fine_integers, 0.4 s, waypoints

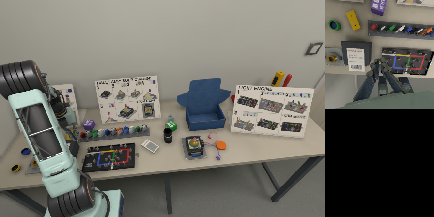R 435 189 158, -2 -1 -100, 33 -94 0, 8. Base. Camera -202 -286 896, 73 -2 -68, -8 -100 -5
43498,18856,15754,30899,5254,-326,751,0,0,0

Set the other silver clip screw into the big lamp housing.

43498,18838,15761,30906,5253,-325,45,0,-2431,3
